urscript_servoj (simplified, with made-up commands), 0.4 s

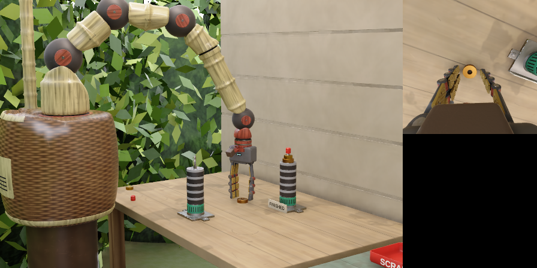R joints 21 49 37 66 0 28 -43, 615 -225 32, -1 1 -100, 36 -93 -1, 56. Torso joints 450. Base. Camera -653 -1913 581, 54 83 -15, 84 -54 -1
servoj([0.3701, 0.8567, 0.6492, 1.1542, 0.0067, 0.4849, -0.7483])
rq_move(148)
set_torso([0.450])
set_base([0.000, 0.000, 0.0000])

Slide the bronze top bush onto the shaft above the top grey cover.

servoj([0.3701, 0.8712, 0.6533, 1.1461, 0.0053, 0.4681, -0.7461])
set_base([0.000, 0.000, -0.0001])
